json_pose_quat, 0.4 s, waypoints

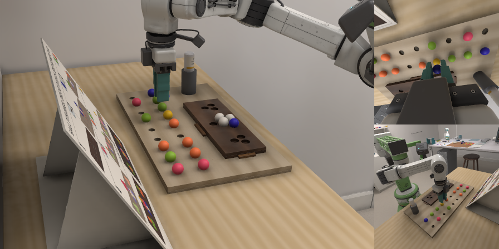R 900 36 82, 1 0 -100, 17 -99 1, 23. Camera 954 1120 532, -10 -89 -44, -99 10 1
{"arm": {"position": [0.900, 0.036, 0.082], "rotation": [0.003, 0.996, 0.086, 0.004], "gripper": 0.023}}

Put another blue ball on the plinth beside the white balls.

{"arm": {"position": [0.821, 0.086, 0.081], "rotation": [-0.001, 0.994, 0.110, -0.001], "gripper": 0.020}}
